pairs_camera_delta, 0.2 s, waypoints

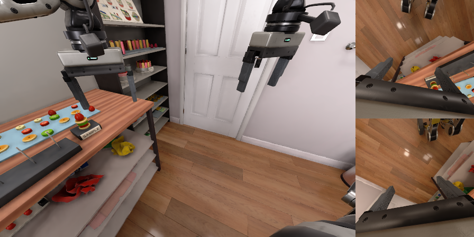R 229 -98 339, 0 81 59, -94 21 -29, 110. L -181 -50 321, 0 81 59, -94 21 -29, 110. Base. Camera 387, 0 -81 -59

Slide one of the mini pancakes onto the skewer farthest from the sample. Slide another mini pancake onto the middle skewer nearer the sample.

R: position x=-1 y=+0 z=+1 rotation rx=-0.1 ry=+0.0 rz=-0.1 | L: position x=-1 y=-1 z=+1 rotation rx=+0.0 ry=+0.1 rz=-0.1 | base forward=+16 left=+0 turn_left=+2.7
